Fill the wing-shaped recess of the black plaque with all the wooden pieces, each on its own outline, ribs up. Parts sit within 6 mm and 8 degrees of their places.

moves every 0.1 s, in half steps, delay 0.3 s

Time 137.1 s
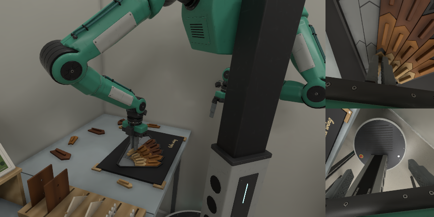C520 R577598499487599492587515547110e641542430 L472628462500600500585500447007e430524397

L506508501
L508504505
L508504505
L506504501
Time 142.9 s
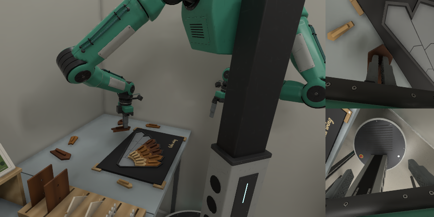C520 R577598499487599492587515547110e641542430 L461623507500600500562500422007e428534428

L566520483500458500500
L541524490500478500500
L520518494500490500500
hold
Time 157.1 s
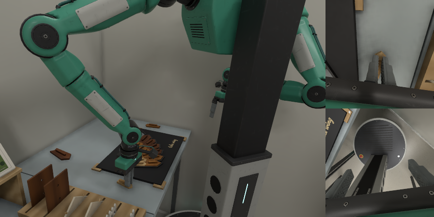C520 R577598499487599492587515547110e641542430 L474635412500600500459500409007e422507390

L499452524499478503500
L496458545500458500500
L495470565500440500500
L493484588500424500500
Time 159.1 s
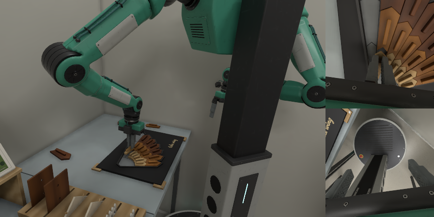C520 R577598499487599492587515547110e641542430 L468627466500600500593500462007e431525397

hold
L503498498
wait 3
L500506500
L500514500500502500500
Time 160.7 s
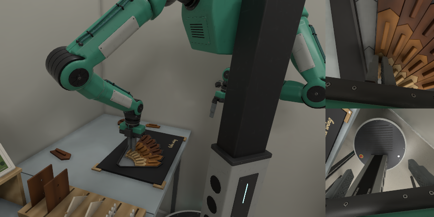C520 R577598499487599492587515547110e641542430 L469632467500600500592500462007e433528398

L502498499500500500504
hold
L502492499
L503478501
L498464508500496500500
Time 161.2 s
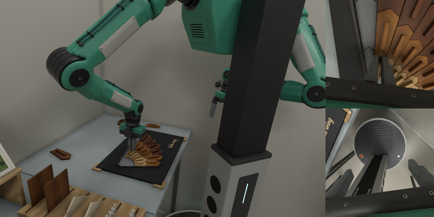C520 R577598499487599492587515547110e641542430 L469632467500600500592500462011e433528398

L494452520500490500500
L489460541500476500500
L482480564500460500500
L474494589500446500508
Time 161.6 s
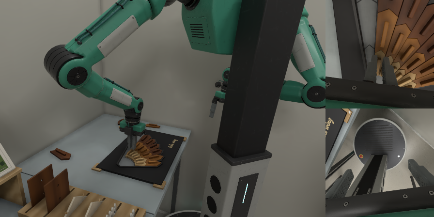C520 R577598499487599492587515547110e641542430 L469627468500600500593500463011e431525398

L469498609500436500500
L467498617498432501500
L465498621498430501500
L465498621501430502500
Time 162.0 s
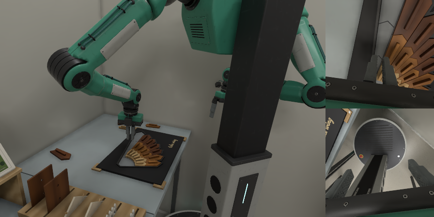C520 R577598499487599492587515547110e641542430 L463623486501600500600499501019e436534405

L465498621501428502500
L465498621501428502500
L465498621501430502500
L465498618501432502500
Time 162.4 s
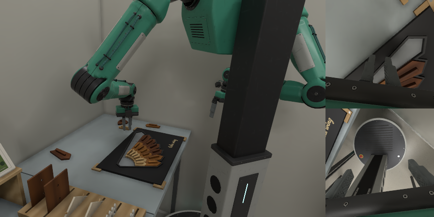C520 R577598499487599492587515547110e641542430 L454623512501600500586500551019e446547423

L463496620500430500500
L467500610501436502500e529500617
L473506597499444503500
L478514572499458503500
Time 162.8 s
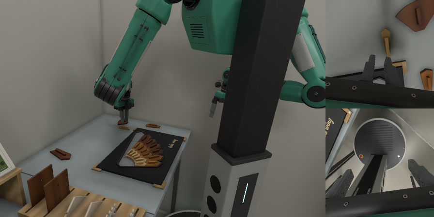C520 R577598499487599492587515547110e641542430 L446623538501600500548500588019e455553447

L484520549501474502500
L491520523501488502500
L497508507
L498500501
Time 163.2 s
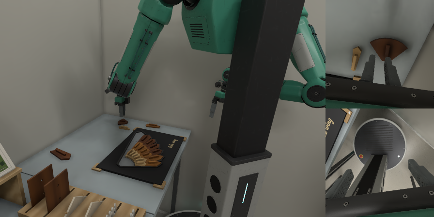C520 R577598499487599492587515547110e641542430 L440626555501600499518501598019e459551467

hold
hold
L503516498
L503530498
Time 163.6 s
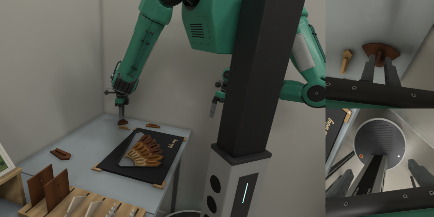C520 R577598499487599492587515547110e641542430 L440628556501600499516500599019e460550469

L503534498
L503528498501498502500
L503516498
hold
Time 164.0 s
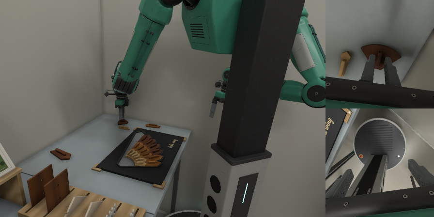C520 R577598499487599492587515547110e641542430 L440633556501600499516500599019e461550470

hold
L501498497500500500481
hold
hold
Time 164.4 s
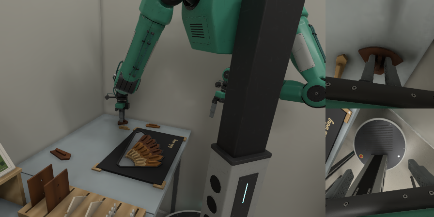C520 R577598499487599492587515547110e641542430 L440635556500600500515500599019e462550471

hold
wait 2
L502482499500500500506
L501464497500502500500
L502452489502508499500
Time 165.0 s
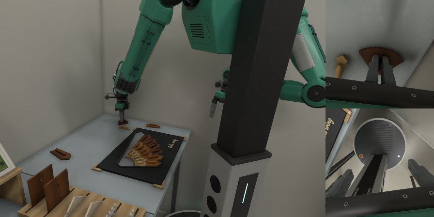C520 R577598499487599492587515547110e641542430 L440635556500600500515500599007e462550471

L507452474502516499500
L512460449500528500500
L517470427500542500500
L521484405499556498500
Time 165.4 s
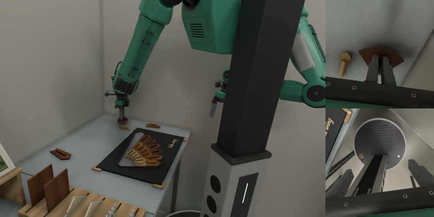C520 R577598499487599492587515547110e641542430 L441627553500600501521499598007e460551464

L524494391499564498500e457492390
L525500385500566500500e453482388
L526500383500566500500
L528500382499566498500
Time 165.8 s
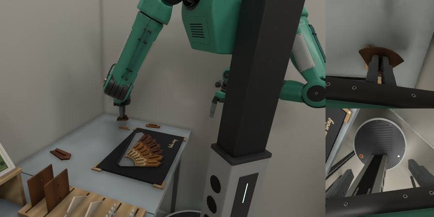C520 R577598499487599492587515547110e641542430 L444623537500600500551500586007e453552443

L525500385499566498500
L527500384500566500500
L525498385500566500500
L527498384500566500500
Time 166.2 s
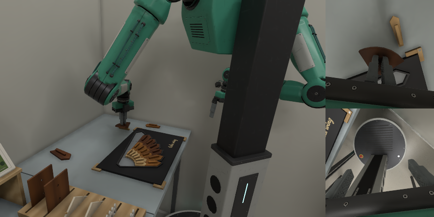C520 R577598499487599492587515547110e641542430 L451623510500600500589500545007e443545421

L527498384500564500500
L527500384498564501500
L527500384497566499500
L527498384499568498500
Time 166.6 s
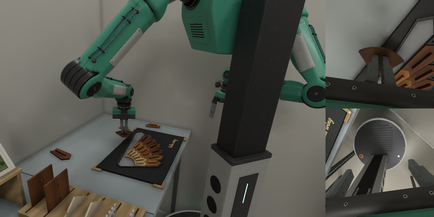C520 R577598499487599492587515547110e641542430 L456623488500600500600500504007e434531403

L527498387500564500500
L524504398500558500500
L522512416500548500500
L518520440498532501500
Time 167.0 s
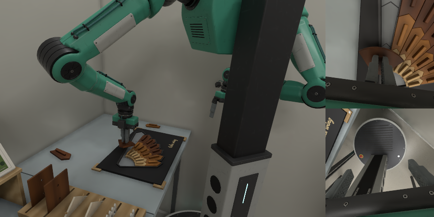C520 R577598499487599492587515547110e641542430 L462623464500600500590500456007e426516394

L511524462498516501500
L506514484500506500500
hold
hold
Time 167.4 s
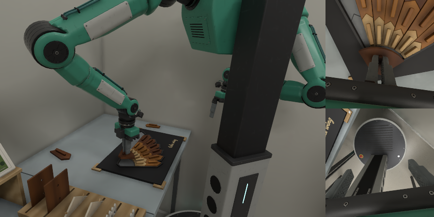C520 R577598499487599492587515547110e641542430 L466626448500600500573500431007e425512391

L500500500
hold
L500502500
L501504502
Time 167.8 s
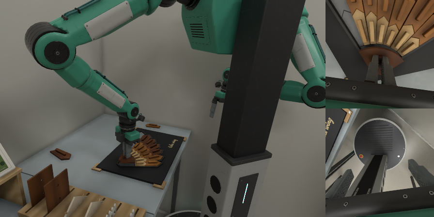C520 R577598499487599492587515547110e641542430 L466628446500600500572500430007e425512390

L501506502
L500508500
L500512500
L503514501
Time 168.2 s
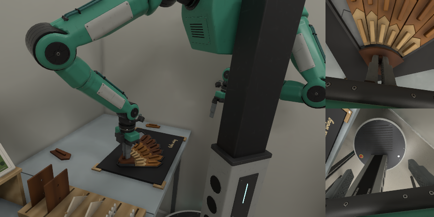C520 R577598499487599492587515547110e641542430 L466629446500600500572500430007e426513391

L503510501
L501508502
hold
hold
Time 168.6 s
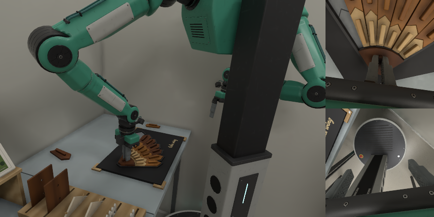C520 R577598499487599492587515547110e641542430 L466631446500600500572500430007e427515391

hold
L502498499500502500510
L502498499500502500504
L503490501
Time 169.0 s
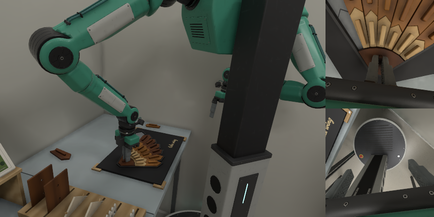C520 R577598499487599492587515547110e641542430 L466632446500600500572500430009e427515391

L503478501
L500464507500494500500
L496454519500486500500
L490460540498474501500
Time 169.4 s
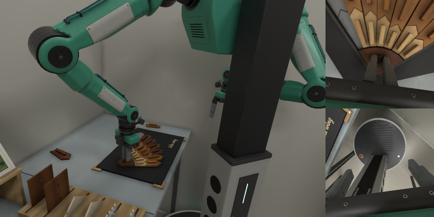C520 R577598499487599492587515547110e641542430 L466630446500600500571500430011e426514391

L486478566500458500500
L480494590500442500508
L475500607500430500500
L472498621500422500500
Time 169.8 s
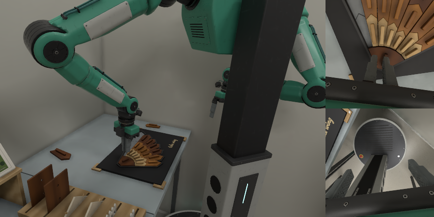C520 R577598499487599492587515547110e641542430 L464623455500600500583500445011e425513392

L471498624500420500500
L472498621500422500500
L473500620500424500500
L473498620501424502500
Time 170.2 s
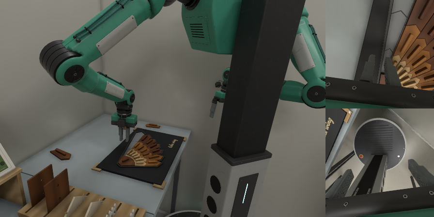C520 R577598499487599492587515547110e641542430 L457623479500600500600500497019e433528400

L473498620501424502500
L472498621501422502500
L473498623500422500500
L476500614498428501500
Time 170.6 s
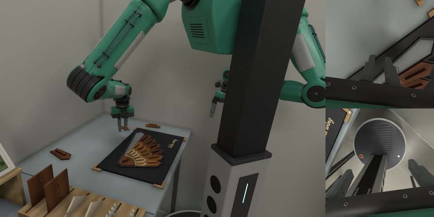C520 R577598499487599492587515547110e641542430 L450623505501600500586499551019e443544416

L478506598499438503500
L483514573501454502500
L490522547501474502500
L495520525501488502500
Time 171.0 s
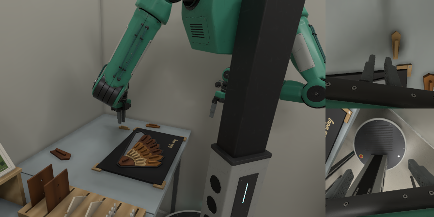C520 R577598499487599492587515547110e641542430 L444624529501600499547500588019e454553439

hold
L500500500
hold
hold
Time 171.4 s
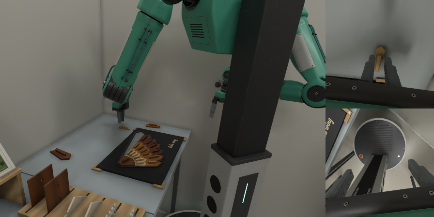C520 R577598499487599492587515547110e641542430 L442628536501600500535500593019e457554447

L504516499
L504532499500502500500
L504534499e502500511
L502526499
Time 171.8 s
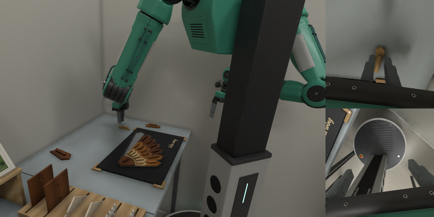C520 R577598499487599492587515547110e641542430 L442629536501600500536500593019e457554447

L501514497
hold
L502498499
L502498499501500502496
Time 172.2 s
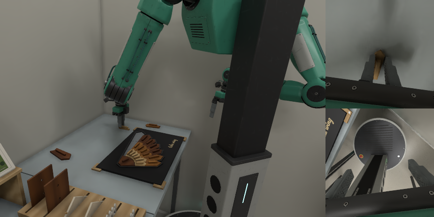C520 R577598499487599492587515547110e641542430 L443635536501600500536500593019e458554449

hold
L502498499500500500496
hold
L502498499500500500497
hold
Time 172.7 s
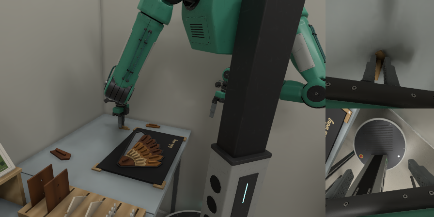C520 R577598499487599492587515547110e641542430 L443635536500600500536500593012e458554449

L502498499500500500497
hold
hold
hold
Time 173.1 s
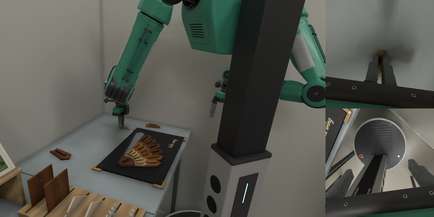C520 R577598499487599492587515547110e641542430 L443635536500600500536500593007e458554449

L502482499
L502464496500502500500
L505454485500508500500
L510452472500518500500
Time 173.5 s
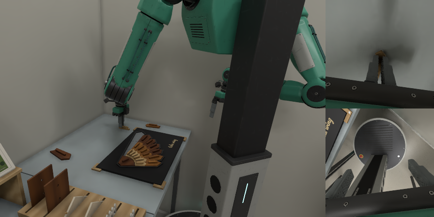C520 R577598499487599492587515547110e641542430 L443634536501600500537500593007e458554448

L518458447500536500500
L523470423500552500500
L531486398500564500500
L538494382500572500500
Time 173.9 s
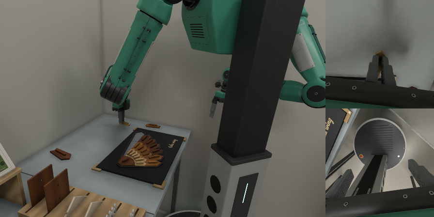C520 R577598499487599492587515547110e641542430 L445624530500600500550500587007e453552440

L542498374500578500500e447448396
L540500378499578498500
L540500376499578498500
L540500378500576500500
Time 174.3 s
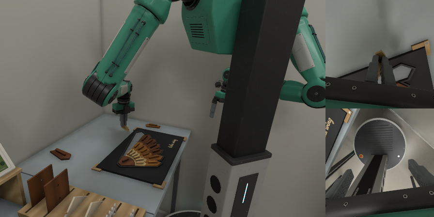C520 R577598499487599492587515547110e641542430 L453622507499600500586500550007e444545418

L535504393500568500500
L530512411499556498500
L523520437499538498500
L514524460500520500500
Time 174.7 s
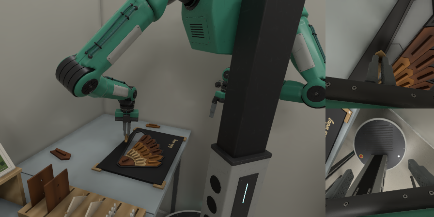C520 R577598499487599492587515547110e641542430 L461623482500600500600500497007e435531402

L508516480
L505506492498502501500
hold
hold
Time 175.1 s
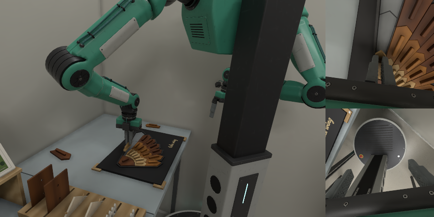C520 R577598499487599492587515547110e641542430 L465627472500600500598500478007e433527398

hold
hold
L504504502
L505512504
L505516504
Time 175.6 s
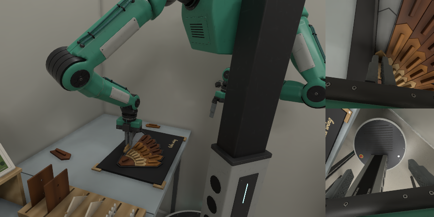C520 R577598499487599492587515547110e641542430 L465628472500600500598500478007e433528398

L502514499
L498508487
L495504474
L496504479
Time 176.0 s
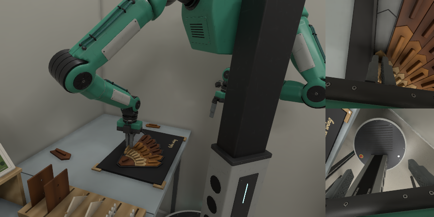C520 R577598499487599492587515547110e641542430 L465631472500600500598500478007e435530399

L498504494
hold
hold
hold
